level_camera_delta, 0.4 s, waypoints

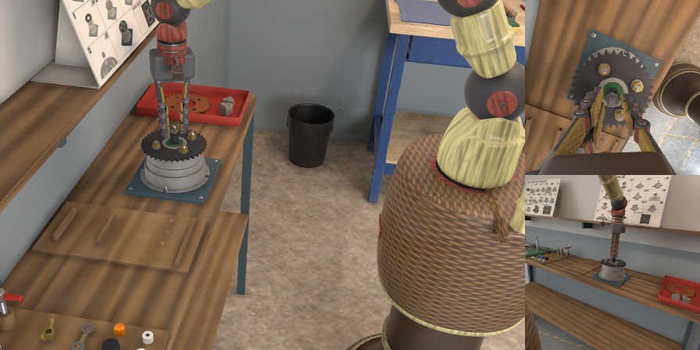R -167 653 1209, 0 100 0, 95 0 31, 27. Base. Camera 800, 3 54 84, 100 -6 0

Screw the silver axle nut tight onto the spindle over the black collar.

R501500501500397500500 B500500500
